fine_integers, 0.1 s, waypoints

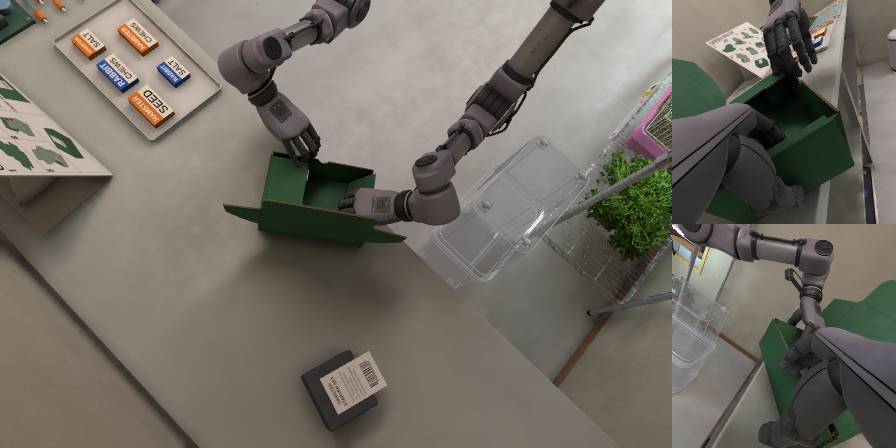R 543 -44 924, -4 26 -96, 2 96 26, 67, tips 15 5 124, 24 87 125, 5 88 125, -14 87 121, -37 92 108. L 557 157 887, 1 -16 -99, -54 83 -14, 41, tips 15 -20 124, 23 -75 125, 5 -77 126, -13 -75 121, -36 -85 109. Base. Camera 975 252 1961, -31 -10 -95, -64 76 13
54259,-4355,92413,-286,-30747,-4106,6729,1467,536,12439,2418,8727,12528,500,8804,12510,-1436,8687,12148,-3747,9173,10803,55702,15723,88679,8734,-29686,2480,4148,1526,-1979,12417,2306,-7547,12537,500,-7707,12554,-1333,-7541,12124,-3604,-8505,10934,0,0,0

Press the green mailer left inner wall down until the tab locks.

54259,-4499,92290,-345,-30750,-4111,6821,1455,528,12438,2400,8744,12527,500,8916,12591,-1335,7935,12053,-3841,9445,10611,55721,15657,88660,8757,-29618,2503,1447,1619,-3845,12023,2245,-6529,12381,500,-7169,12416,-1333,-7055,12146,-3317,-7239,10937,-3,8,-2
